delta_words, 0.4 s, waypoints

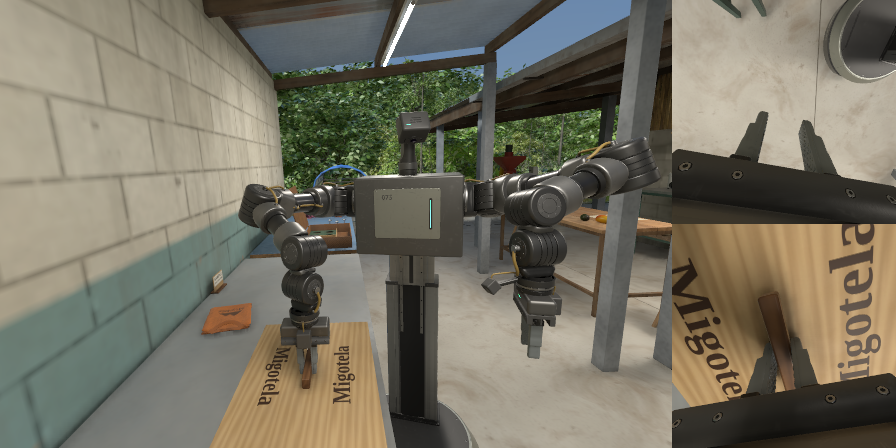R -92 479 681, -1 100 1, 100 1 -2, 18. L 380 391 593, 0 100 0, 29 0 96, 38. Base. Camera 602, -1 19 98, 100 5 0

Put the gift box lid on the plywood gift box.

R down 3 away 1 tipaway 0 close 18 L away 1 B500500500
